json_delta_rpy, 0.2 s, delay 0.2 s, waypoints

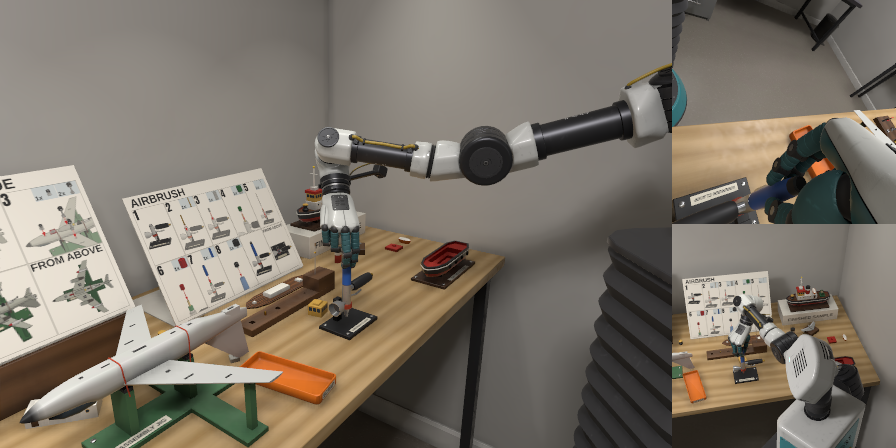R 570 -312 155, 0 0 -100, -9 100 0, 9, tips 16 33 124, 24 56 125, 7 59 125, -10 43 56, -22 41 51. Base. Camera 641 625 538, -5 -95 -31, -100 5 0

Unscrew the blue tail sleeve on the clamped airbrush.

{"arm": {"position": {"x": 1.2, "y": -1.6, "z": 0.1}, "rotation": {"roll": -0.1, "pitch": 0.1, "yaw": -0.1}, "grip": 0.24, "thumb": {"thumb_x": 0.2, "thumb_y": -7.2, "thumb_z": 0.0}, "index": {"index_x": -0.5, "index_y": 11.2, "index_z": -0.6}, "middle": {"middle_x": 0.2, "middle_y": 7.7, "middle_z": -0.8}, "ring": {"ring_x": 0.0, "ring_y": -2.0, "ring_z": 4.0}, "little": {"little_x": 0.0, "little_y": 0.0, "little_z": 3.0}}}
